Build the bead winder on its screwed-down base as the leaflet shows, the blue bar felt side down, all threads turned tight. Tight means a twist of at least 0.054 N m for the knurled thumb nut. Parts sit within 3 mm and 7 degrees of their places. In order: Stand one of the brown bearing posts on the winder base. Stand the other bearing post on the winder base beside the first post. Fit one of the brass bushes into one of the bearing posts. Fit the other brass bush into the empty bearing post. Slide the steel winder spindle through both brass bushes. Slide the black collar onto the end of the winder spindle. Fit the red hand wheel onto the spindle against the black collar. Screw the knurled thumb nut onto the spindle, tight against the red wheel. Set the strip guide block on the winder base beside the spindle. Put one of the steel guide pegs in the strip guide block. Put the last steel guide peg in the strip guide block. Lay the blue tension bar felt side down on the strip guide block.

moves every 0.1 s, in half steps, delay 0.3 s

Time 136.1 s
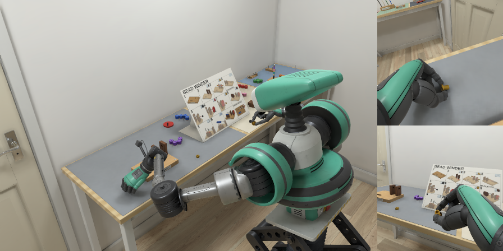C530 R573711613425564484442446561000t515536624i516559626m507544568r490541561l478540555e640738537 L421740535468589531571501570007t515469624i515438625m506457569r490459561l479460556e472688456

hold
hold
hold
L500496500
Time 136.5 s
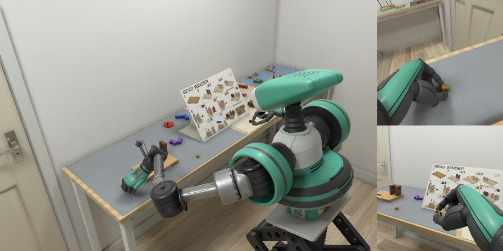C530 R573711613425564484442446561000t515536624i516559626m507544568r490541561l478540555e640738537 L421740535468589531571501570007t515469624i515438625m506457569r490459561l479460555e472688455

L500492500
L500492500
Lt501495499i501505499r500499499
hold
hold
